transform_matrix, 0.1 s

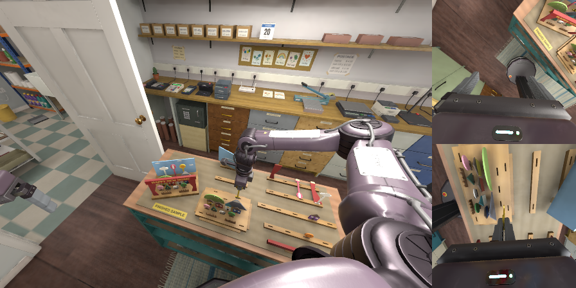R 432 -272 163, 0 0 -100, 77 -64 0, 2. L 419 344 430, 0 0 -100, -1 -100 0, 110. Base. Head -22 42. Camera 121 -19 777, 69 -29 -67, -38 -93 1
right matrix: 0.636 0.771 0.002 0.432 0.771 -0.636 -0.004 -0.272 -0.002 0.004 -1.000 0.163; gripper: 0.002
left matrix: 1.000 -0.006 0.003 0.419 -0.006 -1.000 -0.003 0.344 0.003 0.003 -1.000 0.430; gripper: 0.110
base: 0.000 0.000 0.000
head: -0.388 0.735

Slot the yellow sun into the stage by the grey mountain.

right matrix: 0.636 0.771 0.003 0.432 0.771 -0.636 -0.001 -0.259 0.001 0.003 -1.000 0.158; gripper: 0.000
left matrix: 1.000 -0.006 0.004 0.419 -0.006 -1.000 -0.002 0.344 0.004 0.002 -1.000 0.431
